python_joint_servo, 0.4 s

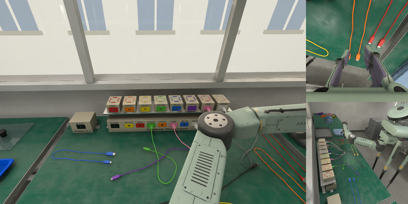R joints 7 95 82 74 -100 -96 63, 638 -442 90, -12 -8 -99, 57 -82 0, 40. Torso joints 596. Base. Camera 242 22 566, 82 21 -54, 25 -97 0
arm.servo_j([0.119, 1.662, 1.423, 1.287, -1.746, -1.673, 1.098])
arm.gripper.move(0.040)
torso.move(0.596)
base.move(0.000, 0.000, 0.000)

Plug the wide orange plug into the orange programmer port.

arm.servo_j([0.235, 1.635, 1.434, 1.239, -1.732, -1.675, 1.274])
torso.move(0.597)
